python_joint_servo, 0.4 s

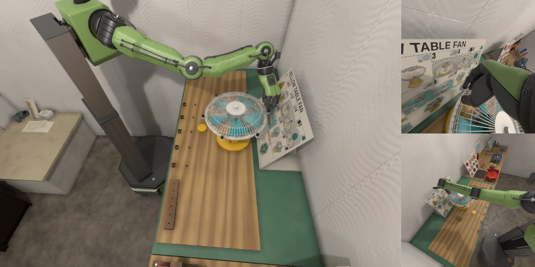R joints 48 50 46 -96 66, 451 -685 229, -5 9 -99, -29 -95 -8, 22, tips 15 28 125, 24 65 125, 6 65 125, -10 40 66. Torso joints 820. Base. Camera -168 -1028 887, 35 50 -79, 76 -64 -7
arm.servo_j([0.830, 0.881, 0.807, -1.674, 1.160])
arm.gripper.move(0.022)
arm.move_thumb(0.015, 0.028, 0.125)
arm.move_index(0.024, 0.065, 0.125)
arm.move_middle(0.006, 0.065, 0.125)
arm.move_ring(-0.010, 0.040, 0.066)
torso.move(0.820)
base.move(0.000, 0.000, 0.000)

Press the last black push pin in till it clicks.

arm.servo_j([0.830, 0.881, 0.807, -1.673, 1.159])
arm.gripper.move(0.057)
arm.move_thumb(0.015, -0.007, 0.125)
arm.move_index(0.020, 0.103, 0.125)
arm.move_middle(0.006, 0.043, 0.085)
